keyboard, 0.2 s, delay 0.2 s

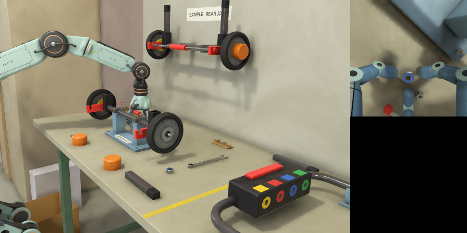R -139 411 1354, 0 100 -1, -73 1 69, 38, tips 0 -27 133, 23 13 132, -24 13 132. Base. Camera 422, 1 25 97, 100 -2 0

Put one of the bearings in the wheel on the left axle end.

> x8 thumb 0 4 0 index -3 -2 0 middle 4 -3 0
